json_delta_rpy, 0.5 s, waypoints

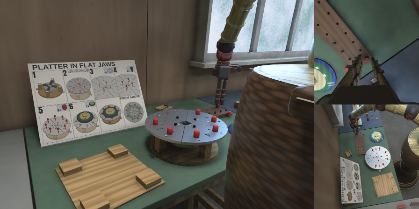R 706 -355 884, -1 1 -100, 87 -50 -1, 28. Camera -98 412 1202, 85 -43 -32, -44 -90 3

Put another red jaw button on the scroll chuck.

{"arm": {"position": {"x": 1.4, "y": -2.3, "z": -19.5}, "rotation": {"roll": 0.1, "pitch": 0.1, "yaw": -0.5}}}
